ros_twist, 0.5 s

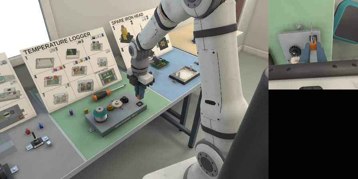R 486 65 85, 0 0 -100, -93 -36 0, 15. Camera -158 328 644, 75 -28 -60, -36 -93 -1

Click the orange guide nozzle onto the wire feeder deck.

twist: {linear: {x: 0.000, y: 0.001, z: -0.026}, angular: {x: 0.00, y: 0.00, z: 0.00}}
gripper: {position: 0.000}
